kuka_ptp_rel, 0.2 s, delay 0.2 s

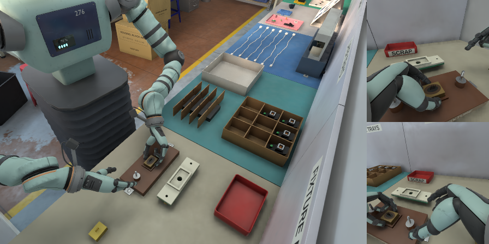R joints 21 44 -21 103 87 -54 45, 484 -158 96, -10 73 -67, 99 13 -1, 46, tips 13 -1 105, 13 79 106, 5 36 62. L joints 37 27 -58 101 19 -56 119, 466 -39 35, 9 -69 -72, -99 -14 0, 20, tips 13 -17 104, 13 -62 105, 5 -36 62. Torso joints 275. Base. Camera 817 -309 657, -45 55 -71, 75 66 3

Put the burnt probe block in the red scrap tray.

R: GRIP(46.3)
L: GRIP(15.4)
L: SET_thumb({thumb_x -0.1, thumb_y -0.1, thumb_z -0.4})
L: SET_index({index_x -0.1, index_y 1.1, index_z -0.2})
